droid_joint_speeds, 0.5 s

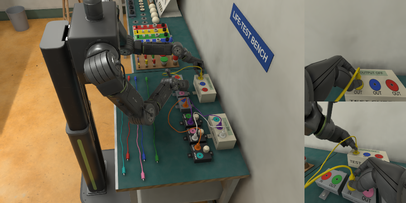R joints 22 -2 -62 71 -6 -35 86, 452 191 60, 0 66 -75, 100 0 0, 3, tips 14 29 104, 14 51 106, 6 38 53, -8 36 47, -18 35 42. L joints 11 26 -12 84 44 -38 34, 575 228 100, 22 -62 -75, -94 -34 0, 3, tips 13 -27 105, 13 -48 106, 6 -38 52, -8 -36 47, -18 -35 43. Torso joints 864. Base. Camera 157 -894 1050, 8 70 -71, 99 -12 0

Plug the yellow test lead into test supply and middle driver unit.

[0.03, 0.01, -0.04, -0.02, 0.00, 0.01, 0.06, 1.00, 0.002, 0.017, -0.009, 0.003, -0.015, -0.008, 0.000, 0.000, 0.000, 0.000, 0.000, 0.000, 0.000, 0.000, 0.000, 0.00, 0.00, 0.00, -0.01, 0.00, 0.01, 0.00, 1.00, 0.002, -0.014, -0.006, 0.002, 0.013, -0.006, 0.000, 0.000, 0.000, 0.000, 0.000, 0.000, 0.000, 0.000, 0.000, -0.001, 0.000, 0.000, 0.000]
